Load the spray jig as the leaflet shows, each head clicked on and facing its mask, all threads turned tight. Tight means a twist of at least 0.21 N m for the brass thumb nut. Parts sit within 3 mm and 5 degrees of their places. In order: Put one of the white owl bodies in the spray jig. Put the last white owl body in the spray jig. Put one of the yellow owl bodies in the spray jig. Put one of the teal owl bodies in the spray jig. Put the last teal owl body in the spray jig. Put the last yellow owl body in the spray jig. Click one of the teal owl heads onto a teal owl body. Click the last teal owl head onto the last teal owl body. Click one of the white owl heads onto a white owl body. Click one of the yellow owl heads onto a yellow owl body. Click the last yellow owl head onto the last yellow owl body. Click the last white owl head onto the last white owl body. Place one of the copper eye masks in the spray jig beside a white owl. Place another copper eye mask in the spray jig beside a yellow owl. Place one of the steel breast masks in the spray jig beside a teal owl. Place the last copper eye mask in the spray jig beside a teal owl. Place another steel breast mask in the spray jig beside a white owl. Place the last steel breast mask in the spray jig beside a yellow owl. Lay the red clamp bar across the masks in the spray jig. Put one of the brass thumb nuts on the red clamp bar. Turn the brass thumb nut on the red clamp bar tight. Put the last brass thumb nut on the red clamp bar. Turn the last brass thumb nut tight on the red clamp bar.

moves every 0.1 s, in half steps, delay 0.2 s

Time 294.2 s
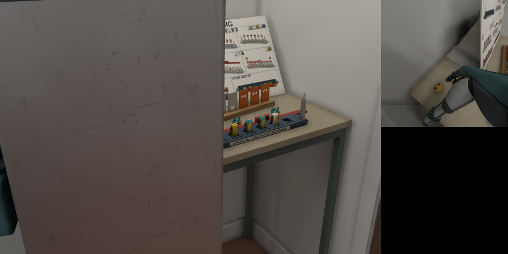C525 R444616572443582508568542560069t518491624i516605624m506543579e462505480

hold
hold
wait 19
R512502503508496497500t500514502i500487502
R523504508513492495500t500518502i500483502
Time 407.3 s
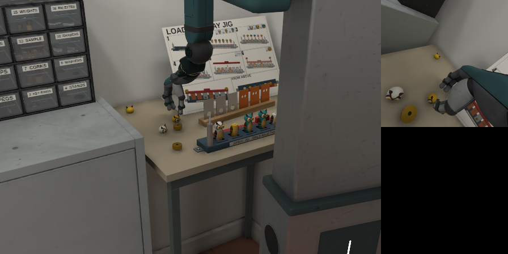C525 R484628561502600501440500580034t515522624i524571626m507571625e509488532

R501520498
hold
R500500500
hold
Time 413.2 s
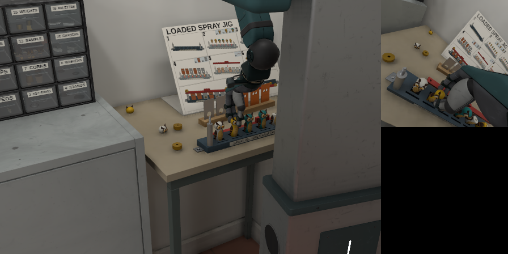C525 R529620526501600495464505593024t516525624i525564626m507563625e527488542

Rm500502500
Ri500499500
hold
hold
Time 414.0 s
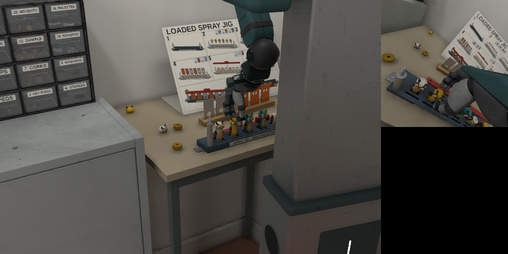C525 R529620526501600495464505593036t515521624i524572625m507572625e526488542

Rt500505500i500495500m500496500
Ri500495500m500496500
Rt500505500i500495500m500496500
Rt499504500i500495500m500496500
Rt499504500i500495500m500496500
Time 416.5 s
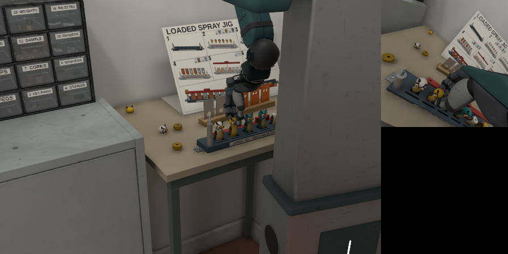C525 R529620526501600495464505593017t515529625i524564625m506558626e526488542

R502498501499498497500
R502498501500494496500
R501500503502494496500
R499502502501496498500
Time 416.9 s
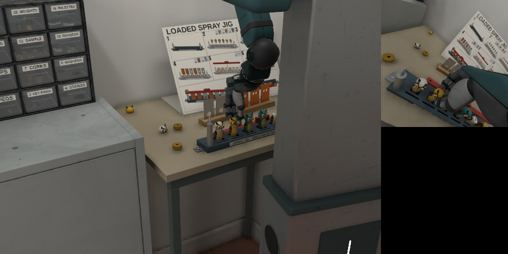C525 R529620526502600495463506593017t515529625i524564625m506558626e527488542

R500502500
hold
hold
Rt499507498
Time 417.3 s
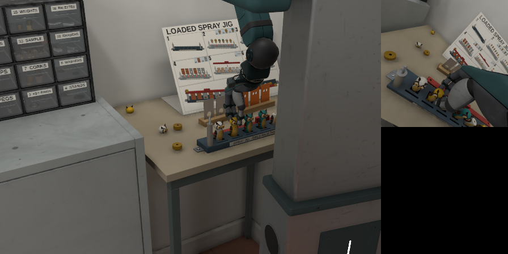C525 R529620526504600495461506592017t515529625i524564625m506558626e526488542

Rt500503499i500499500m500498499
Rt500499500i500501500m500501500
Rt500498500i500503500m500503500
Rt500496500i500505500m500505500
Rt500491500i500509500m500512499
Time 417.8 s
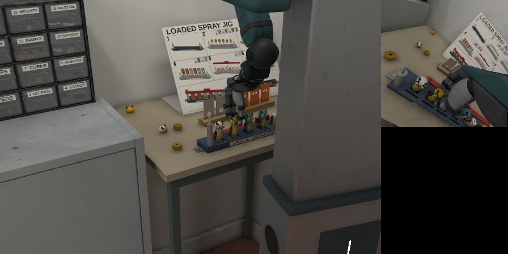C525 R529620526503600495461506592019t515527625i524565625m506559626e526488542

Rt501494500i500505500m500512500
Rt501497500
hold
Rt500501500
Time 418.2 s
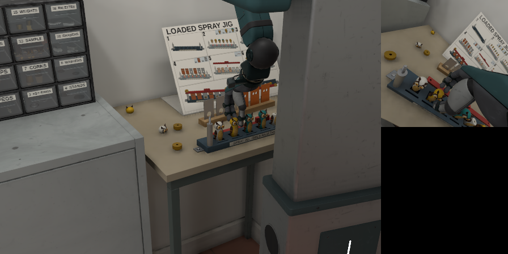C525 R529620526504600495461506592036t515521625i524572625m506571625e526488542

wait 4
Rt500506500i500495500m500495500
hold
Ri500495500m500495500
Rt500505500i500495500m500495500
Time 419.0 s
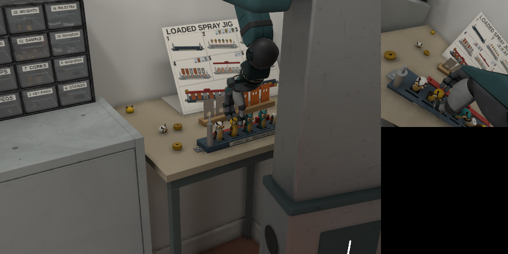C525 R529620526504600495461506592028t515525625i524569625m506569626e526488542

Rt500505500i500495500m500495500
Rt500505500i500495500m500495500
Rt500499500i500500499m500494500
Rm500495500
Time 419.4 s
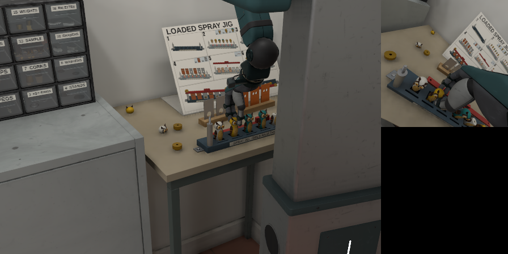C525 R529620526503600495461506592020t515529625i524565626m506563626e526488542

Rm500494500
Ri500501500m500494499
Rt500507499i500500501m500499499
Rt500509498i500499500
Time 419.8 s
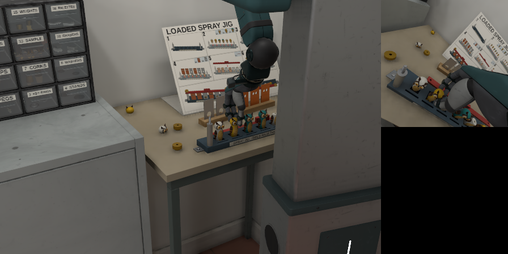C525 R529620526503600495461506592020t515526625i524565625m506557626e526488542

Rm500500499
Ri500498499m500496498
Rt500506499i499497500m500495498
Rt500507499m500494498
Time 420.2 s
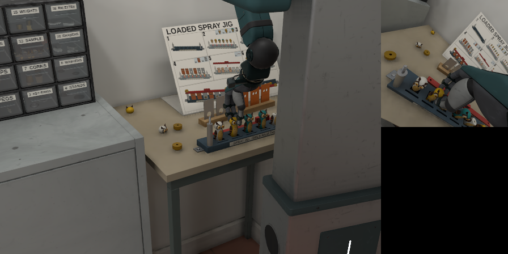C525 R529620526504600495461506592018t515530624i524566625m506560626e526488542

Ri499496499m500495498
Rt500507498i500497499
hold
hold
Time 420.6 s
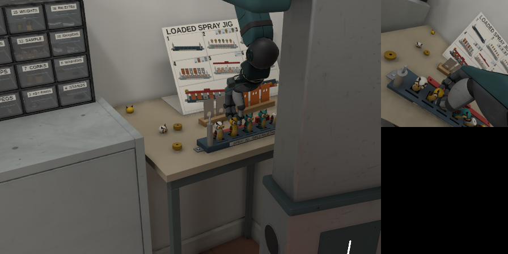C525 R529620526503600495461506592017t515530625i524565625m507559626e526488542

hold
R502498501
R502496501500502500500
R503498499499506502500
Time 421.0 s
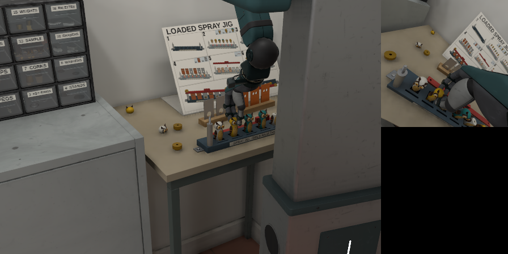C525 R529620526504600495461506592017t515530624i524565625m507559626e527488542

R503500499500508504500
R501502498500506504500
R500502500
R500502500
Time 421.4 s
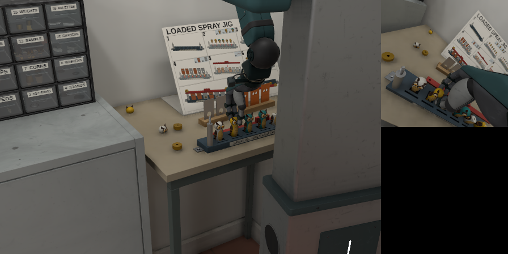C525 R529620526501600495465505593017t515530624i524565625m507559626e527488542

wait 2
Rt500506499i500498500m500497499
Rt500502500i500499500m500499500
Rt500499500i500501500m500501500
Rt500497500i500503500m500503500
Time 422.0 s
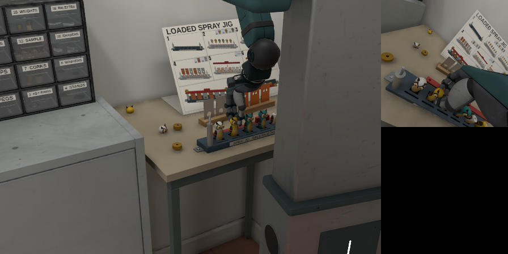C525 R529620526501600495465505594018t515529625i524565625m507559626e527488542

Rt500495500i500506500m500505500
Rt500492499i500508500m500514499
Rt500495500i500504500m500511500
hold
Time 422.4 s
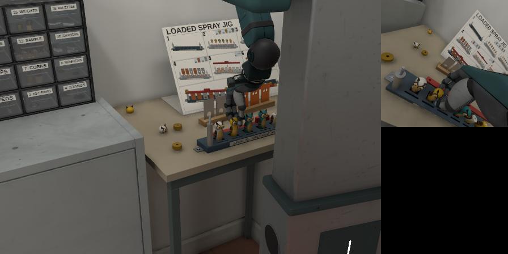C525 R529620526501600495465505594026t515525625i524569625m507563626e527488542

Rm500501500
hold
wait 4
R500480500498502499500
R502462501495506502500
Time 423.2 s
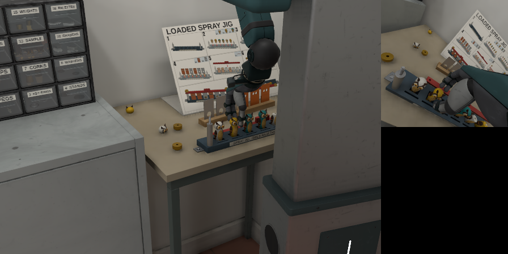C525 R529620526501600495465505594036t515521625i524572625m507572625e527488542

R499460502480530511500
R496468500465554520500
R496478500455572522500
R495486498452580518500
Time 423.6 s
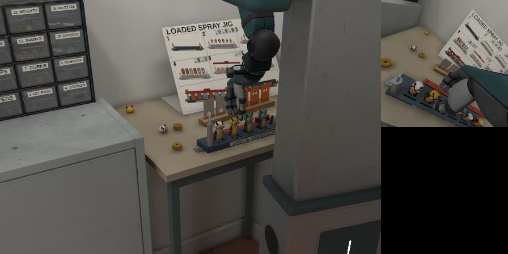C525 R529614525494599486478513597036t515521625i524572625m507572625e528477543

R495490498452584514500
R495490496455584508500
R494490495457584503500
R494494495461582498500
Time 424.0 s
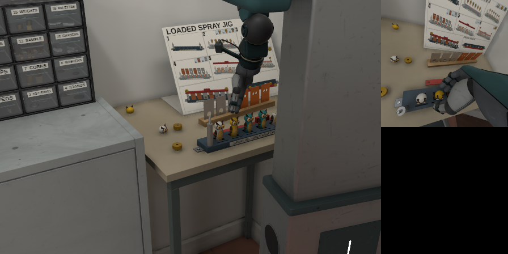C525 R526610524467588465529544585036t515521625i524572625m507572625e529467542

R495506496472562494500
R497518497483536495500
R499522497491516496500
R500520500
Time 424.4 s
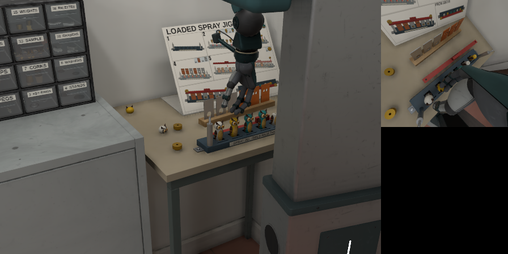C525 R524610523451580466564560548036t515521625i524572625m507572625e527465541

R500512500500500500500
hold
hold
Ri500504501m500502501
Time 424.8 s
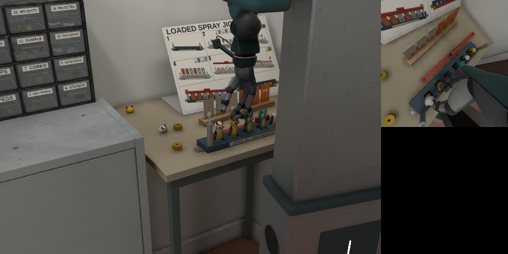C525 R524613523450580466567560544033t515521625i524569625m507571625e527467541

R500504500500494500500i500505501
R500504500500482500500i500506501
R500504500500474500500m500503501
R501504498500470500500i500507501m500503500
R501504498500476500500i500508501m500504500
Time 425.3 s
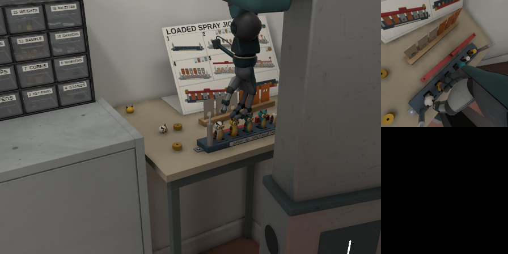C525 R525613522453580463563560549033t515521625i524569625m506570625e527467541

R498504499500486500500
Ri500509501
Rm501503501
Ri501509501
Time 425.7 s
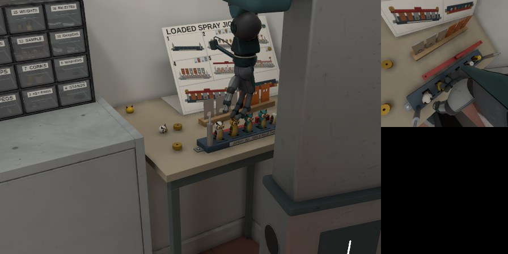C525 R525613522458580457556560557034t515521625i523570625m506572625e527467541

hold
Ri501510502m502502501
R500506500500494500500
R500506500500482500500
R500506500500472500500i501511501
R500506500500470500500
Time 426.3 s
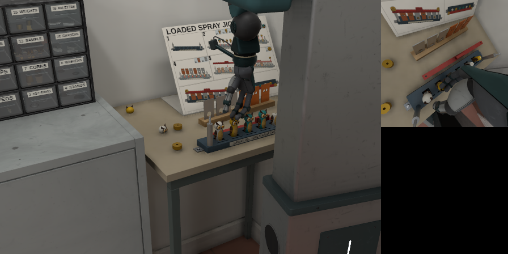C525 R525613522459580456555560558035t515521625i524570625m506572625e528467541

R500506500498476499500i500512501
R498506499498486499500i500512501
hold
Ri499513501m502502500
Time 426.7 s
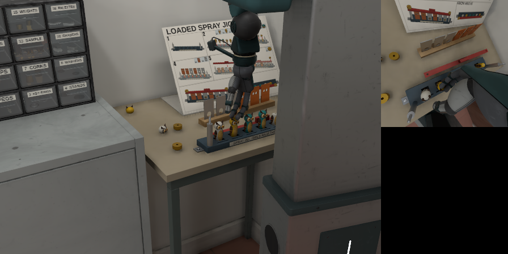C525 R526613522467580449544560566035t515521625i524570625m506572626e528467541

hold
hold
R497506501500514500500i499513501
R497504501500530500500
R497504501500544500500i499514501m502501500
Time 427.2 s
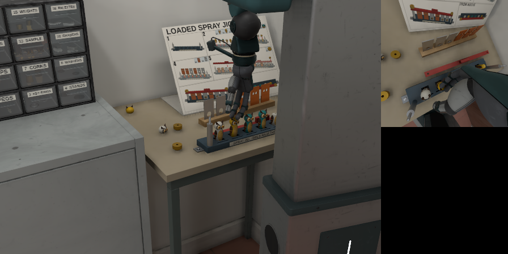C525 R526613522465580450546560565035t515521625i524571625m506573625e528467541

R497504503500552500500
R497504503500554500500
R497506503500546500500m501499500
R497506503500528500500
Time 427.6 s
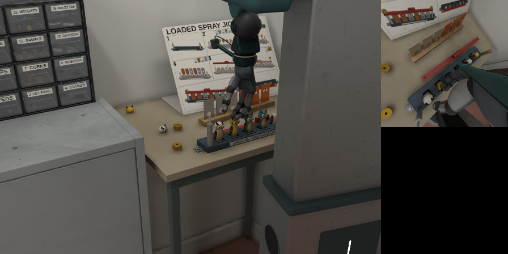C525 R524613522451580465566560545036t515521625i523572625m507574625e527467541

R499506502500512500500i501513501m500499500
hold
Ri502513501
Rm499499500
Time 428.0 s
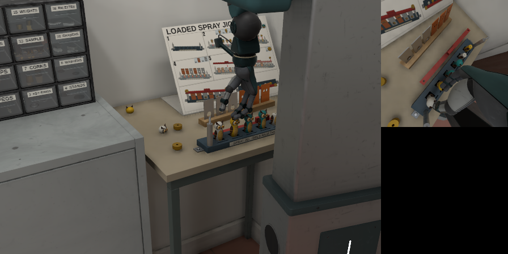C525 R524613523447580472571560536036t515521625i522572625m508572625e527467541

Ri503513501
R498504499500498500500
R498502499500494500500
R499500502500492500500i503512501
R499500502500492500500
R499502502500494500500
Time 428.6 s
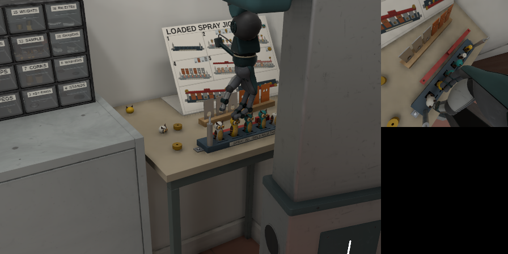C525 R524612523447580471570560538036t515521625i524574625m507572625e526467541

Ri502509501
Ri501508501
hold
Ri501507501
hold
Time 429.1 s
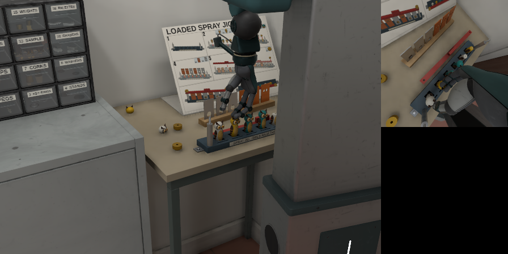C525 R524612523448580469569560540037t515521625i524574626m507572625e527466541

Ri501506500
hold
R500506500i501506500
R500508500500500500500i501505500
R499508502500510500500
R497506503500520500500i501506501
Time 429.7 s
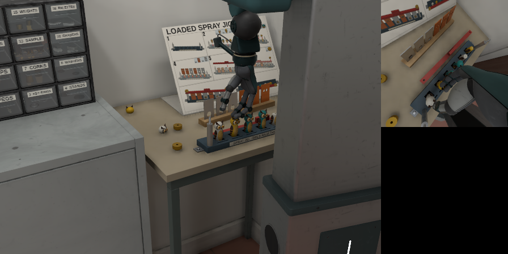C525 R524612523448580469569560540036t515521625i524573625m507572625e527467541

R497504503500516500500
hold
R500504500
hold
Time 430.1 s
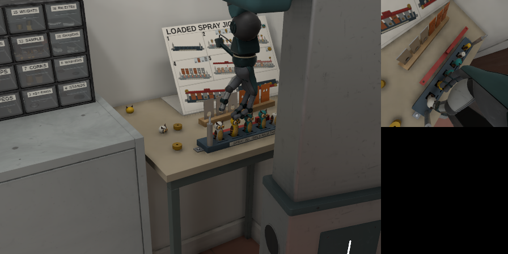C525 R524613523445580475573560533035t515521625i524572625m507572625e526467541

hold
R500496500t500501500i500502501
R500486500
R502480501504490502500
R501480503509474504500i500498500
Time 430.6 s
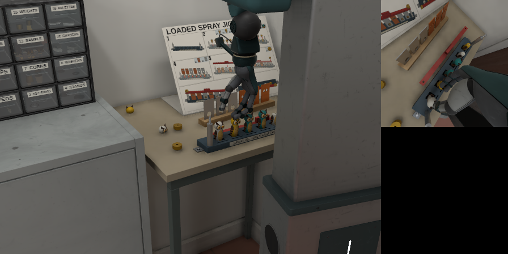C525 R524611523445580475573560533036t515522625i524574626m507572625e526466541

R503490503522448505500i500497499
R504502506532424506500
R504508506538414499500
R501508503540412494500
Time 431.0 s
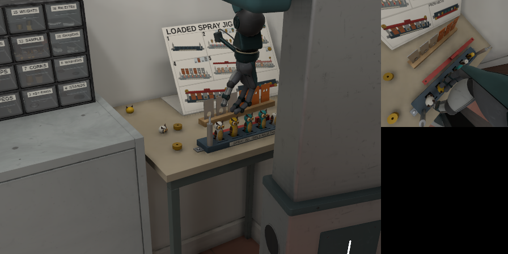C525 R525609524453582468555555563034t515522625i524571625m507572625e528465541

R500508500542414490500
R500508500543416486500
R500508500546418481500
R499508497546420479500
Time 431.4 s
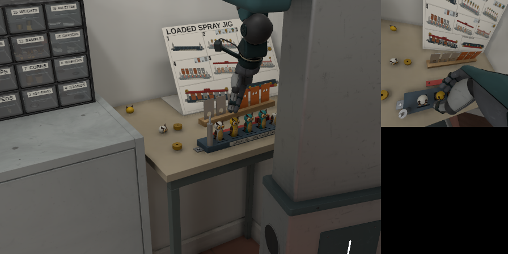C525 R526611525479594472506529595034t515522625i524571625m507572625e528472542

R500508496544428476500
R500508496538440478500
R499506497524464486500
hold
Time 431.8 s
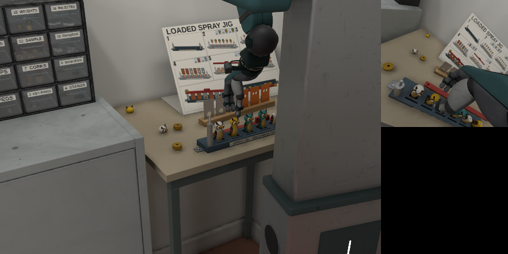C525 R528613525503600498458503591034t515522625i524571625m507572625e525482541

hold
hold
R501514498499504502500
R501528498498508504500
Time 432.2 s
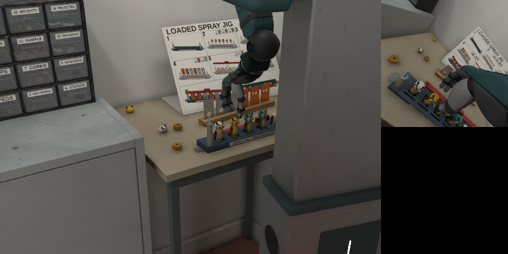C525 R528613525505600502453500588034t515522625i524571625m507572625e524484541

R502534501498506504500
R502530501
R500518500
hold
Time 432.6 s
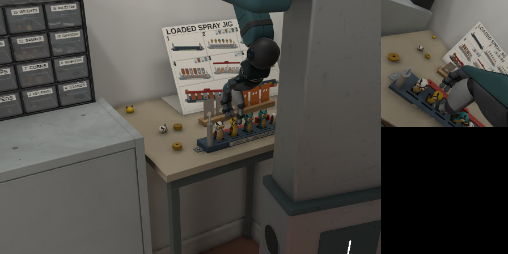C525 R528619525503600501456500590034t515522625i524571625m507572625e525490541

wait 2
Rt500506499i500496500m500495500
hold
Rt500506500i500496500m500495500
Ri500496500m500495500
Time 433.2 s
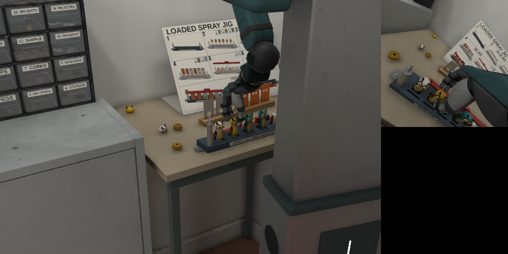C525 R528620525503600501456500590029t515525624i524569625m507569625e525491541

Rt500503500i500496500m500495500
Rt500504500i500496500m500495500
Rt500500499i500495500m499500500
Rt500503499i499499500m500499499
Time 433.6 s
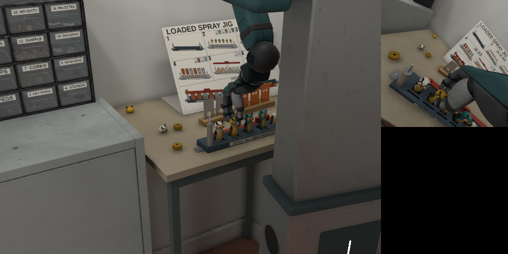C525 R528620525503600501456500590021t515528625i524564625m507564626e525490541

Rt500507498i499499499m500497498
Rm500497499
Rt500506499
Rt500505499
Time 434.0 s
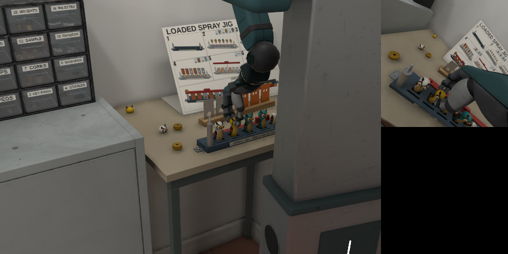C525 R528620525503600501456500590020t515529624i524564625m507563625e525491541

Ri500498500
hold
hold
hold
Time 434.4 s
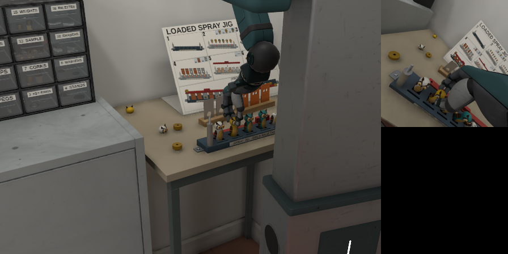C525 R528620525503600501456500590020t515529624i524564625m506564625e525491541

R500498500i499497499
R500498500499502502500
R504498502500508504500
R506500501500514509500t500506499m500497499
R506500501501512507500
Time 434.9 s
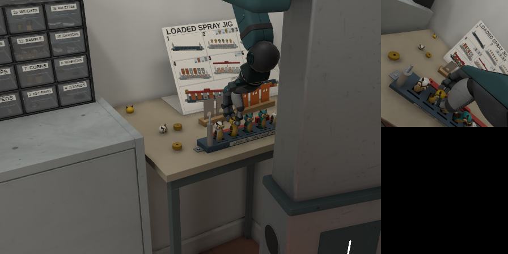C525 R528620525503600501457500590019t515529624i523564625m506563625e525491541

R503502499
hold
hold
hold
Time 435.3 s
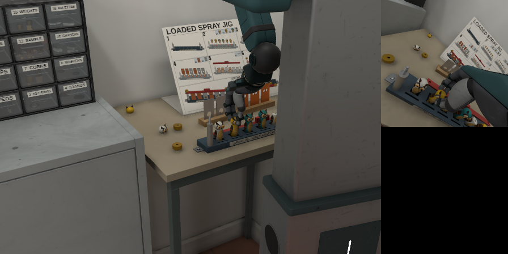C525 R528620525499600501463498593019t515529624i523564625m506563625e526492541

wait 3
Rt500503500i500499500m500498500
Rt500501500i500499500m500499500
Rt500498500i500502500m500502500
R500502500t500496500i500504500m500505500
Rt500492500i500508500m500509500
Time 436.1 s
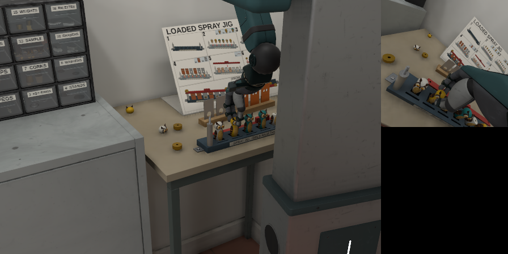C525 R528620525499600502463498593020t515528625i524564625m506564626e526492541

Rt500494500
Ri500504500m500504500
hold
hold
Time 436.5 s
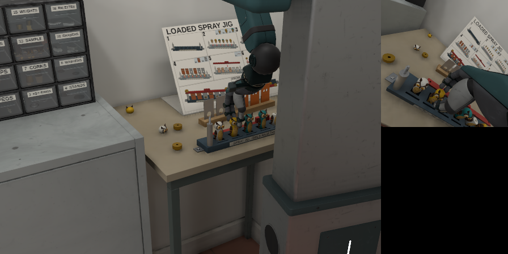C525 R528620525499600501463498593035t515522625i524572625m506572626e526492541

hold
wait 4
R497498501500494496500
R495498502499488493500
R495498502
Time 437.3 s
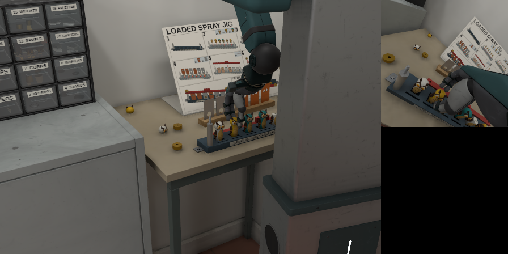C525 R528620525499600501463498593036t515521625i524572625m506572626e526492541

R497498501499496497500
hold
R500500500
Rt500507500i500495500m500494500
